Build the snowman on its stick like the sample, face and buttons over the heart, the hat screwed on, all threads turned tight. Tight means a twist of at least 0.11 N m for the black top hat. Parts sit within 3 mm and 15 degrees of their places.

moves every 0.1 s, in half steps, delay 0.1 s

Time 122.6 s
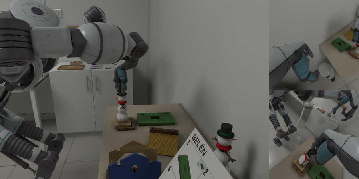C519 R482581482499600500469500595021t522537653i534578654m509578654e411516385 L468549557501600500400501499041t522484647i522399648m509446593e418512669

R501504499500548500500
R501502499500548500500
R500502500501548499500
R500502500500548497500
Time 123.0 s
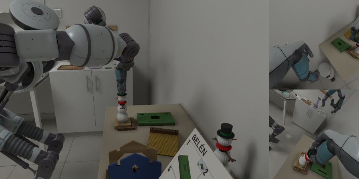C519 R482581482499600499502501600021t522537653i534578654m509578654e403518380 L468549557501600500400501499041t522484647i522399648m509446593e418512669

R500502500500548497500
R500502500500548500500
R500502500500548500500
R500502500500548500500
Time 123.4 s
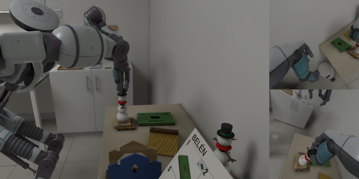C519 R482581482499600500535500594021t522537653i534578654m509578654e397518377 L468549557501600500400501499041t522484647i522399648m508446593e418512669

R500502500500546497500
R500502500500546497500
R500502500499548499500
R500502500500548500500
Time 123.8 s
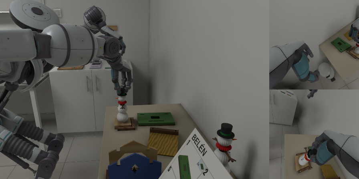C519 R482581482500600500563500577021t522537653i534578654m509578654e392514377 L468549557501600500400501499041t522484647i522399648m509446593e418512669

R500502500500548500500
R499502499500548500500
R499502499499548499500
R500504500499548499500
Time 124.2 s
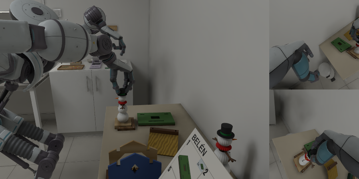C519 R482581482500600500586500552021t521537653i534578654m509578654e389505380 L468549557501600500400501499041t522484647i522399648m509446593e418512669

R499502501500548500500
R500502500499548501500
R500502500499548501500
R500502500499548501500
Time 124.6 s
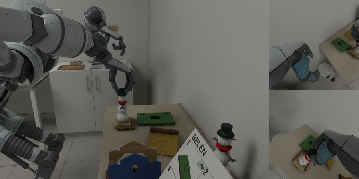C519 R482581482500600500598500521021t521537653i534578654m509578654e391494386 L468549557501600500400501499041t522484647i522399648m509446593e418512669

R500504500500550500500
R500504500499548499500
R500502500497548500500
R500502500499548501500
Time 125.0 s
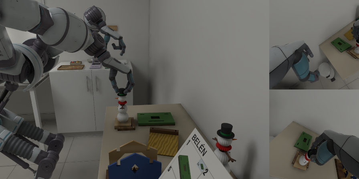C519 R482581482501600500599499487021t521537653i534578654m509578654e396484396 L468549557501600500400501499041t522484647i522399648m509446593e418512669

R500504500499548501500
R500502500500548500500
R500502500500548500500
R500502500499548501500
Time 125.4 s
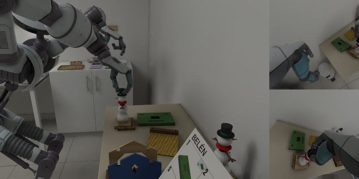C519 R482581482501600500589500455021t521537653i534578654m509578654e402475407 L468549557501600500400501499041t522484647i522399648m508446593e418512669

R500504500499548501500
R501504501499548501500
R501502501499548501500
R500502500499548501500
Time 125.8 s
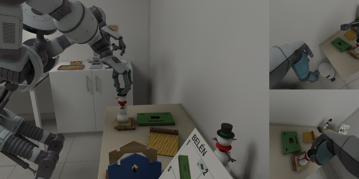C519 R482581482500600500569500428021t521537653i534578654m509578654e408468420 L468549557501600500400501499041t522484647i522399648m509446593e418512669

R500504500500548500500
R500504500500548500500
R500502500499548501500
R501502501500548503500
